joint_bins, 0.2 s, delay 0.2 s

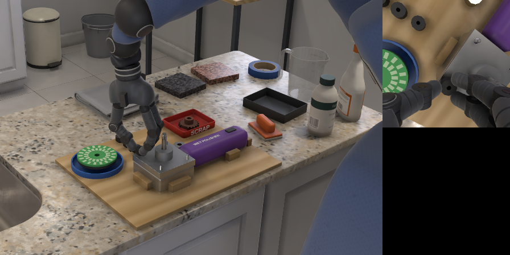R joints 131 6 -124 98 -61 42 -32, 709 61 1014, -10 -8 -99, -86 -49 13, 12, tips 0 -18 177, 15 16 178, -15 17 179. Torso joints 567. Base. Camera -369 880 1784, 65 -60 -47, -66 -75 4

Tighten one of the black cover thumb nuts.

121 131 138 125 114 124 200 0 128 129 128 128 127 128 128 127 128 128 128 128 128
